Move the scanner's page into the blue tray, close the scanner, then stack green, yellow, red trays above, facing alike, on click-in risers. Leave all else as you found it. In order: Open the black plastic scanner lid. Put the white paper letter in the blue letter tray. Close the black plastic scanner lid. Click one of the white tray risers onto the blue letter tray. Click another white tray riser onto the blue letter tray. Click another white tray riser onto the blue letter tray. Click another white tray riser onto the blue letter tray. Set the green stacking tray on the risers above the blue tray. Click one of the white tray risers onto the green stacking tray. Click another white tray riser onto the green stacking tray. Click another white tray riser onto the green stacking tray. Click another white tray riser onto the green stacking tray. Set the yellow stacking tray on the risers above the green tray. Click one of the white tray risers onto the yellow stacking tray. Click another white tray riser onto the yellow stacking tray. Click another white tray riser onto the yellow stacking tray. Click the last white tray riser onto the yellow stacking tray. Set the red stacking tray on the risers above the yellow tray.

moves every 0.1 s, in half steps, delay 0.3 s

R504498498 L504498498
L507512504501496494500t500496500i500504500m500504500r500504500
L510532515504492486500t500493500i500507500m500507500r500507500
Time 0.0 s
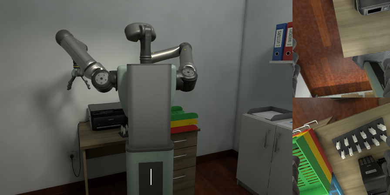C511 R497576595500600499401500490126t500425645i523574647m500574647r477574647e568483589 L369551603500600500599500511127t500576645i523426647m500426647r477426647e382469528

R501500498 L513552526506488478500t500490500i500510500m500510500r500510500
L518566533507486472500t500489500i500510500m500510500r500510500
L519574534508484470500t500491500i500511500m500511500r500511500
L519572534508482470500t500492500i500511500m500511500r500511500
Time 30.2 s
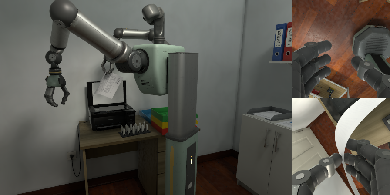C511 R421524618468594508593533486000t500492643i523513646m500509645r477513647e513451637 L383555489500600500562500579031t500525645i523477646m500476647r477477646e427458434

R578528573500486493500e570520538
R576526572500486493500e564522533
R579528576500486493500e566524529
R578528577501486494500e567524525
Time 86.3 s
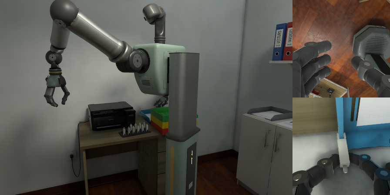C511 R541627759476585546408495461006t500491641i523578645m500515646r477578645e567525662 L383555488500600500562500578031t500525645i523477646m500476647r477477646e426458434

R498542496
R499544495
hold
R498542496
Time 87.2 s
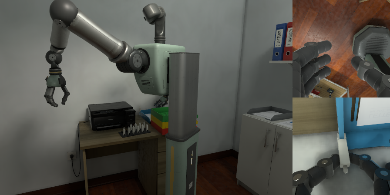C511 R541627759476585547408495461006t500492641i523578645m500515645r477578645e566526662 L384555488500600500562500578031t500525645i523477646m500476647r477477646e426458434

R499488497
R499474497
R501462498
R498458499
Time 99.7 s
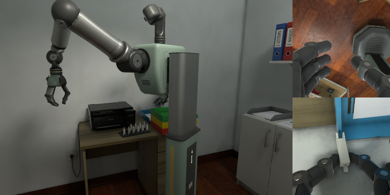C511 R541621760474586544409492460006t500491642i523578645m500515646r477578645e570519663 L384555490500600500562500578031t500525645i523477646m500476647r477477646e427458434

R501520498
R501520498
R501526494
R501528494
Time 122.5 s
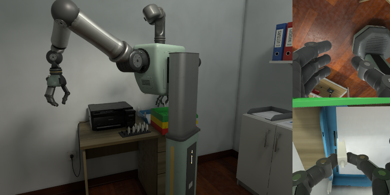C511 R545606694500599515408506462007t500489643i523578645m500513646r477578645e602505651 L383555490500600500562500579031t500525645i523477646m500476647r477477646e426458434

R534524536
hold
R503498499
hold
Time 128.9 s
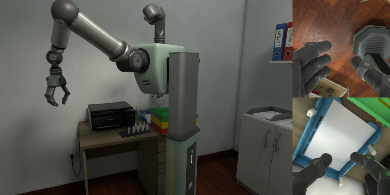C511 R532585689493600506444501417028t500477645i523601630m500522646r477603629e600502653 L383555490500600500562500578031t500525645i523477646m500476647r477477646e426458434

R492486493500494500500e491484504 Le497500505
R494484494501494498500e491480504
R493482496501492498500e489476503
R494484494500492500500e489482503
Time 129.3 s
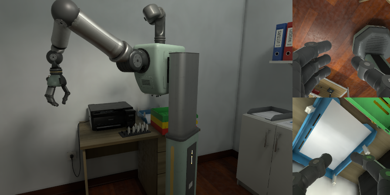C511 R530582687494600504450501413027t500477645i523601631m500522646r477603629e598501654 L384555490500600500562500578031t500525645i523477646m500476647r477477646e426458434

R493486492498492499500
R492486493498492499500
R492488493500494500500
R492486493500492500500
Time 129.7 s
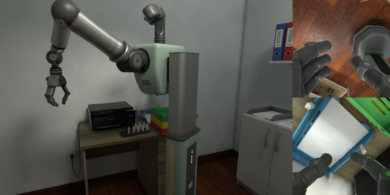C511 R527579686494600504456501410027t500477645i523601631m500522646r477603629e597498654 L383555490500600500562500579031t500525645i523477646m500476647r477477646e426458434

R477466484499480497500e476462509
R454440471499462495500e454432515
R439422462499452495500e442414513
R438422459499450495500e438418508
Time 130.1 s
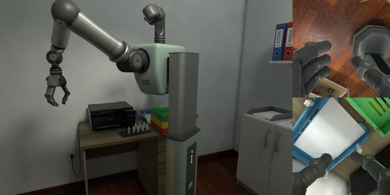C511 R526577684495600503461501408027t500477645i523601631m500522646r477603629e595496655 L383555490500600500562500578031t500525645i523477646m500476647r477477646e426458434

R445430463499456495500e442430504
R455442469498462496500e447442499
R473462482497476498500
hold
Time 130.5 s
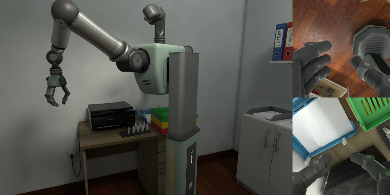C511 R516564679497600501488501401027t500477645i523601631m500522646r477603629e584480657 L384555490500600500562500579031t500525645i523477646m500476647r477477646e426458434

R503498499500498500500
hold
hold
B498499495
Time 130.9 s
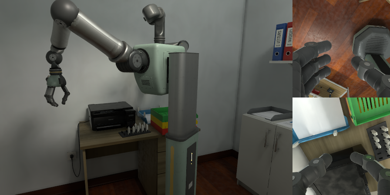C511 R507554674500600500511500401027t500477645i523601631m500522646r477603629e577472657 L383555489500600500562500578031t500525645i523477646m500476647r477477646e426458434

B495496484
B490492469
B485488456
B480485444
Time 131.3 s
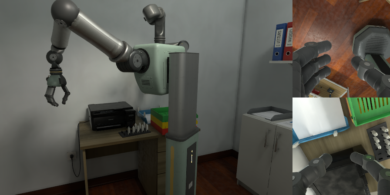C511 R508554674500600500511500401027t500477645i523601631m500522646r477603629e578472657 L383555490500600500562500578031t500525645i523477646m500476647r477477646e426458434

B477482435
B475481430
B474481427
B474482428
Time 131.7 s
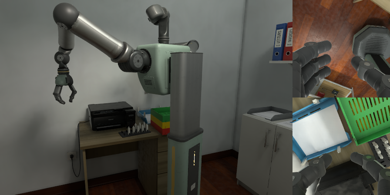C511 R534554675500600500499500400027t500477645i523601631m500522646r477603629e603472649 L388555508500600500572500570031t500525645i523477646m500476647r477477646e424458447

B476484433
B479485440
B482487449
B487490462
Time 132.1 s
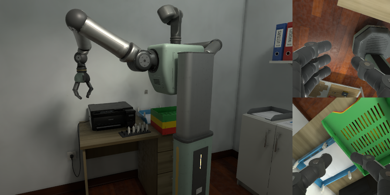C511 R582554670500600500477500403027t500477645i523601631m500522646r477603629e642472630 L403555538500600500585500553031t500525645i523477646m500476647r477477646e424458471

B492493475
B497497489
B498497491
B497493481
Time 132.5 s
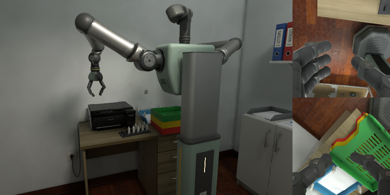C511 R614554659499600500462500407027t500477645i523601631m500522646r477603629e667472610 L417555557500600500592500539031t500525645i523477646m500476647r477477646e427458487

B495486465
B492480452
B489476441
B488473434
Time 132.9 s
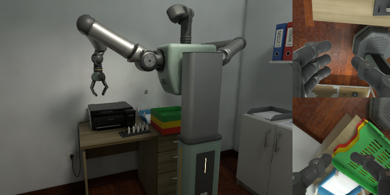C511 R621554656500600500458500409027t500477645i523601631m500522646r477603629e673472605 L419556563500600500594500535031t500525645i523477646m500476647r477477646e428458493

B487471428
B487471427
B487473428
B488475433
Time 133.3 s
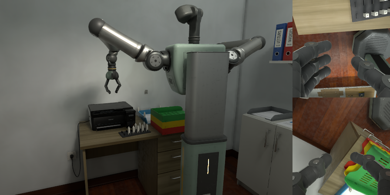C511 R656554643500600500443500418027t500477645i523601631m500522646r477603629e698472584 L442555585500600500598500518031t500525645i523477646m500476647r477477646e437458514

B490477441
B492481452
B494486464
B497492478
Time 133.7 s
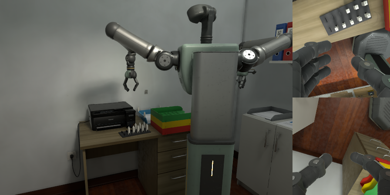C511 R694554618500600500427500431027t500477645i523601631m500522646r477603629e723472552 L473555608500600500600500497031t500525645i523477646m500476647r477477646e453458540

hold
hold
hold
hold
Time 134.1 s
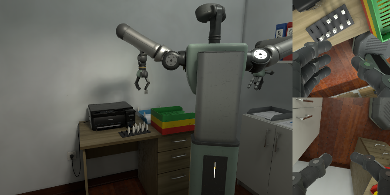C511 R713554602499600500420500440027t500477645i523601631m500522646r477603629e733472533 L492555617499600500599501486031t500525645i523477646m500476647r477477646e464458552

hold
hold
hold
hold
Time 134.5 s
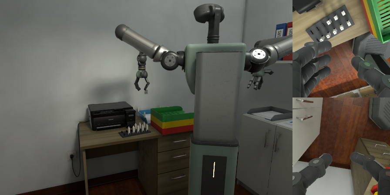C511 R712554603500600500420500440027t500477645i523601631m500522646r477603629e733472533 L490556618500600500599500486031t500525645i523477646m500476647r477477646e464458552

hold
hold
L500500496500498500500
L501502494501494498500
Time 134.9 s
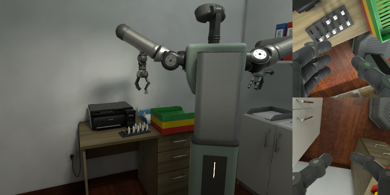C511 R712554602500600500420500440027t500477645i523601631m500522646r477603629e733472533 L491555617500600500599500486031t500525645i523477646m500476647r477477646e464458552

L500506493500490496500
L500510493500486493500
L502516489499480490500
L504520489498476487500
